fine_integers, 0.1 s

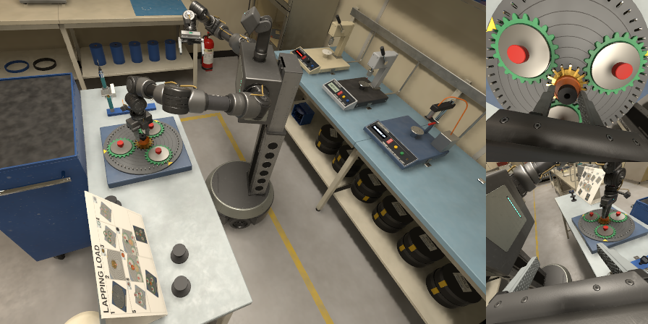R 390 -197 329, -12 87 -48, 99 16 4, 110. L 605 253 110, 0 0 -100, -70 -71 0, 45. Base. Camera 306 1244 1093, -15 -65 -75, -99 6 14
38955,-19742,32930,-14088,-16912,-8830,11000,60453,25295,10958,29049,-11949,-27,4471,0,0,0

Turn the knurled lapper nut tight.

38942,-19775,32918,-14085,-16911,-8834,11000,60453,25230,10996,31114,-4308,-9,4471,0,2,5
